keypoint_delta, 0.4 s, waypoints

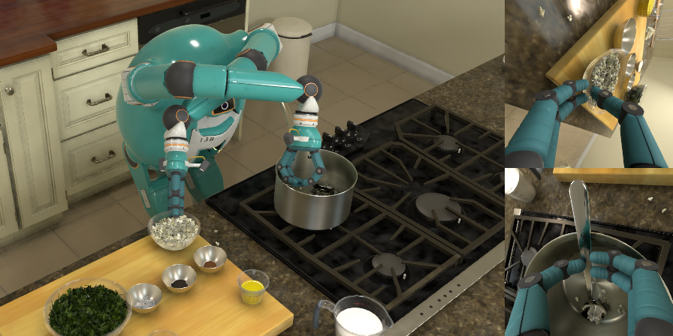R 178 1045 1413, -3 87 -50, -84 26 49, 5, tips 0 -13 130, 12 9 130, -12 9 131. L -123 1111 1371, 5 68 -73, 4 -73 -68, 0, tips 0 9 145, 12 -8 146, -12 -8 146. Camera 2108, 3 58 82, 100 -6 0

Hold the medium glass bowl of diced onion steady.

R500500500496501502504498498t500504497i500498499m500498499 L500500500500496497500503503t500490495i500508497m500507497
